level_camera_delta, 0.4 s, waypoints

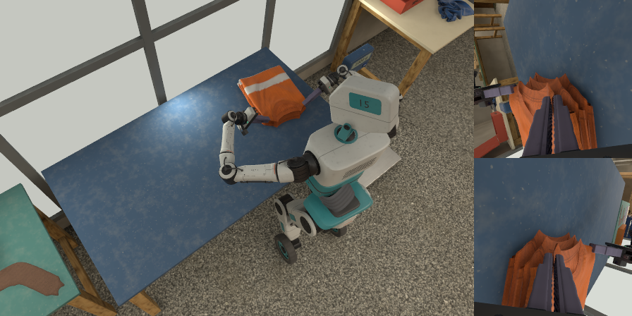R 424 1614 1267, -72 52 -46, -44 -85 -28, 4. L 204 1614 1150, 78 52 35, -47 85 -22, 4. Base. Camera 1684, 2 87 49, 100 -3 0

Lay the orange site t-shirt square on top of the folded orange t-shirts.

R503505501495501507502 L498505497503499493502 B500500500
